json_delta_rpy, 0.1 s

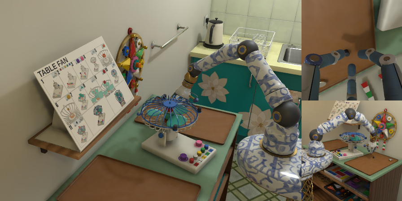R 618 -187 88, 30 24 -92, 71 59 39, 29, tips 0 -23 146, 19 11 145, -18 11 145. Base. Camera 95 1341 1007, 35 -81 -47, -91 -41 2

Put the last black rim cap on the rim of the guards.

{"arm": {"position": {"x": 10.8, "y": -2.4, "z": -1.4}, "rotation": {"roll": -5.1, "pitch": -0.7, "yaw": 4.5}, "grip": 0.15, "thumb": {"thumb_x": 0.0, "thumb_y": 1.6, "thumb_z": -0.1}, "index": {"index_x": -1.7, "index_y": -1.6, "index_z": -0.4}, "middle": {"middle_x": 1.5, "middle_y": -0.3, "middle_z": -0.4}}}
